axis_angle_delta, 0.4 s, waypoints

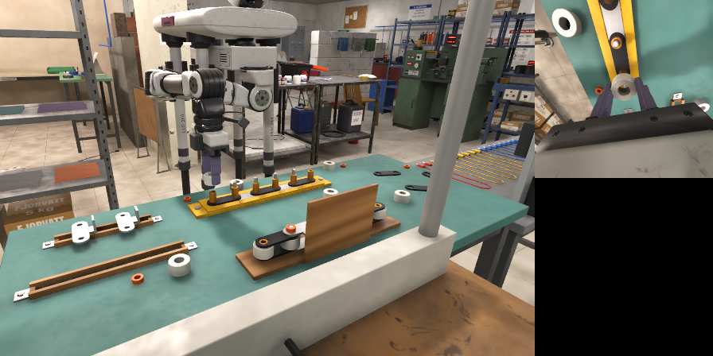R 600 -371 91, 0 -1 -100, 100 -4 0, 38. Base. Camera 1289 -702 399, -75 54 -38, 58 81 2

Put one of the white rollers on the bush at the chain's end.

position: -0.1 0.0 -3.1; gripper: 0.0
